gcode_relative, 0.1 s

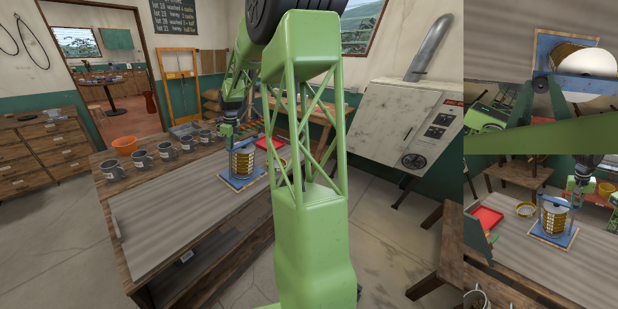R 741 60 250, 0 0 -100, 79 -61 0, 27. Base. Head -10 33. Camera 28 179 681, 83 -15 -54, -18 -98 0

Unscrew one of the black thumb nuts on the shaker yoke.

G91 G1 X0.0 Y-0.1 Z0.7 A0.0 B0.0 C8.7 S0.0
